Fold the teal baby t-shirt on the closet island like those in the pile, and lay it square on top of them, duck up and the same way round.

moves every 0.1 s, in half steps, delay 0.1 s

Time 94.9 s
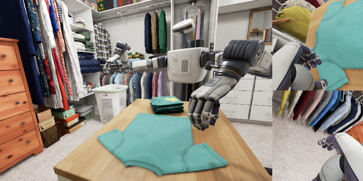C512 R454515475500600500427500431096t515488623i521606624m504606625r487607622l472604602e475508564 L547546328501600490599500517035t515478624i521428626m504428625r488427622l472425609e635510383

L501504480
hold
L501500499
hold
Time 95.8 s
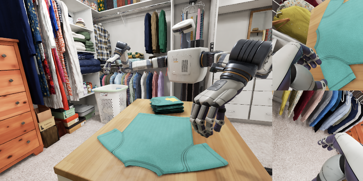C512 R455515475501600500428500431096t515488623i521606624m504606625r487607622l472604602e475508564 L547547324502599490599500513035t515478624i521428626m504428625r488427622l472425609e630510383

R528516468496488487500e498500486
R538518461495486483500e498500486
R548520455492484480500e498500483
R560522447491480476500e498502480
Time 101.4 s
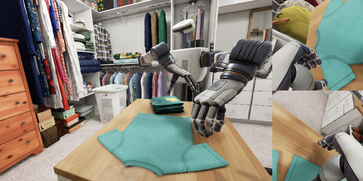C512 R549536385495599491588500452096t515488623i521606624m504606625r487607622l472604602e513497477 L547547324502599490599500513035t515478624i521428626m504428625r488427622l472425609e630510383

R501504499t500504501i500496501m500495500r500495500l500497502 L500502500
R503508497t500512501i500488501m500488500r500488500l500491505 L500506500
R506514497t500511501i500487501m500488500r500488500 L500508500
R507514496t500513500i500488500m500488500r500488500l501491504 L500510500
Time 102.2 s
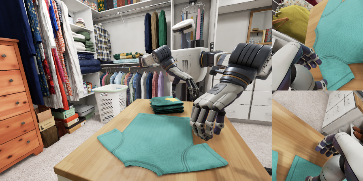C512 R551541384495599491588500452058t515510624i521583626m504584625r488584622l473587609e514499476 L547549324502599490599500513035t515478624i521428626m504428625r488427622l472425609e630511383

R509522495t500510500i500488500m500488500r500488500l500488500 L500514500500502500500
R507522496t500509500i500494500m500493500r500495500l500495500 L500514500
R507522496t500502500i500494500m500495500r500495500l500495500 L500514500
R504524496t500503500m500497500r500497500 L500514500
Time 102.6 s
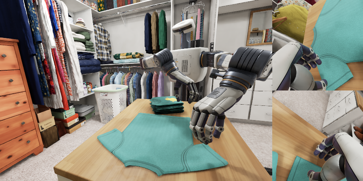C512 R552545383495599491588500452034t515522624i521571626m504571625r488572622l473574609e516501475 L547552324502599490599500513035t515478624i521428626m504428625r488427622l472425609e630512383

R504524496t500502499i500497499m500499499 L500514500
R504524496t501516496i500491498m500495499 L500516500
R504524496t500505499i500497499m500498499 L500516500
R503526497t501513497i500493498m500496499 L500516500
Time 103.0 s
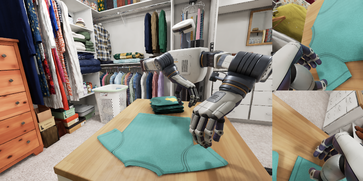C512 R553549382495599491588500452021t516530623i521565624m504568625r488569622l473571609e517504475 L547555324502599490599500513035t515478624i521428626m504428625r488427622l472425609e630513383

R501526499t499493502i500505501m500502501e500508503 L500514500
R501524499m500502501 L500514500
R500522500 L501514501
R500522500 L500514500
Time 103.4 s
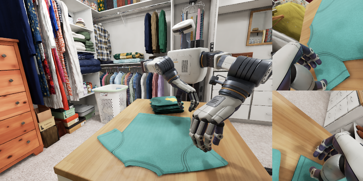C512 R554555382495599491588500452027t515526624i521568625m504568625r488569622l473571609e518506474 L547558324502599490599500513035t515478624i521428626m504428625r488427622l472425609e631515383

R500522500 L500516500
R500522500 L500514500
R500522500 L500512500
R500520500 L500510500
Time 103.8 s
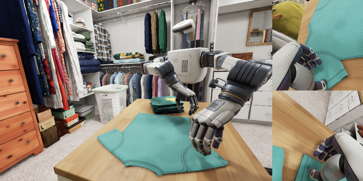C512 R554559382495599491588500452028t515525624i521568625m504568625r488569622l473571609e518508474 L547561324502599490599500513035t515478624i521428626m504428625r488427622l472425609e631516384

R500518500 L500510500
R500516500 L500510500
R500514500 L500510500
R500512500 L500508500
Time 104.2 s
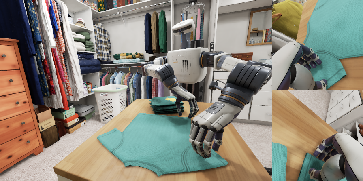C512 R554562382495599491588500452028t515525624i521568625m504568625r488569622l473571609e519511474 L547562324502599490599500513035t515478624i521428626m504428625r488427622l472425609e631517384

R500508500
hold
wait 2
R500502500 L500502500
R500504500 L500506500
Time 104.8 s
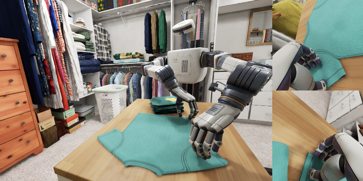C512 R554563382495599491588500452028t515525624i521568625m504568625r488569622l473571609e519512474 L547563324502599490599500513035t515478624i521428626m504428625r488427622l472425609e630518384

R500508500 L500508500
R499508499 L500508500
R499508499 L500506500
R500508500 L500506500
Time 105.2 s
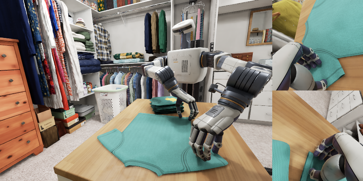C512 R553565382495599491588500452028t515525624i521568625m504568625r488569622l473571609e519512474 L547565324502599490599500513035t515478624i521428626m504428625r488427622l472425609e630518384

R500508500 L499506499
R500508500 L500508497
R499506499
L501506499
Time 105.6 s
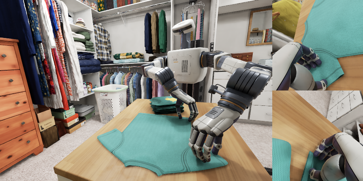C512 R554566382495599491588500452028t515525624i521568625m504568625r488569622l473571609e519513474 L547566324501599490599500513035t515478624i521428626m504428625r488427622l472425609e630519384

Rt501500500 L501506499500500500500i500499500
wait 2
Lt500501500
R499506499 Li500499500
Rt501500501 L501508499
R500508500i500500501 L500510497
hold
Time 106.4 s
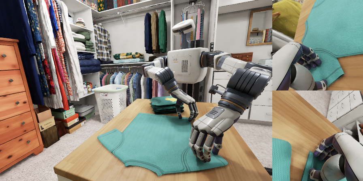C512 R554566382495599491588500452028t515525624i521568625m504568625r488569622l473571609e520513474 L547566324501599489599501513036t515479624i521428625m504428625r488427622l472425609e630519384

R499508499
L501510499i500498500
hold
R499510499
Ri501501500
Rt502500499
Ri501502499
Rt501506500i500494500m500495500r500495500l500495500 L500510497t500495500i500503501m500505500r500505500l500505500
